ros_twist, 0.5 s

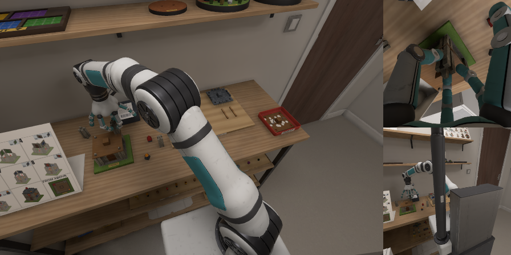R 607 333 143, -1 0 -100, -100 -4 1, 32, tips 0 -24 147, 91 -29 144, 14 19 147, -14 19 146, -91 -30 144. Base. Head -18 49. Camera 17 165 716, 62 -20 -76, -30 -95 0

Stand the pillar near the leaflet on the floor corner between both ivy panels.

twist: {linear: {x: -0.001, y: 0.000, z: 0.057}, angular: {x: 0.00, y: 0.00, z: 0.00}}
gripper: {position: 0.039}
thumb: {thumb_x: 0.000, thumb_y: 0.000, thumb_z: 0.000}
index: {index_x: 0.029, index_y: -0.009, index_z: -0.020}
middle: {middle_x: 0.000, middle_y: 0.000, middle_z: 0.000}
ring: {ring_x: 0.000, ring_y: 0.000, ring_z: 0.000}
little: {little_x: -0.025, little_y: -0.009, little_z: -0.020}
cmd_vel: {linear: {x: 0.000, y: 0.000}, angular: {z: 0.000}}
head: {pan: 0.00, tilt: 0.00}
